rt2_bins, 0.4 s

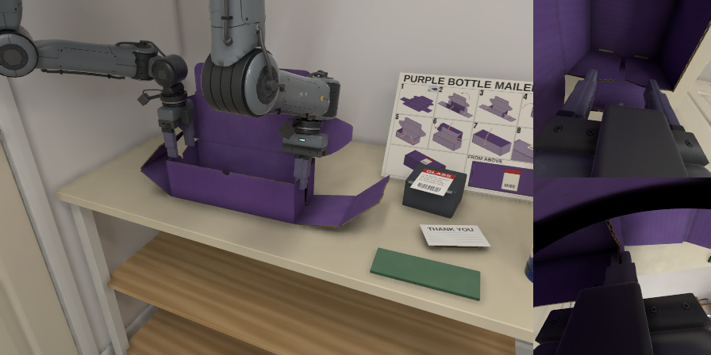R 280 -236 89, -27 -1 -96, 4 -100 0, 2. L 292 122 117, 1 0 -100, -100 -4 -1, 68. Base. Camera -510 -564 567, 78 41 -47, 45 -89 -3

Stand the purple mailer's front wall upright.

0 128 128 128 128 128 128 165 128 128 128 129 128 128 71 128 128 128
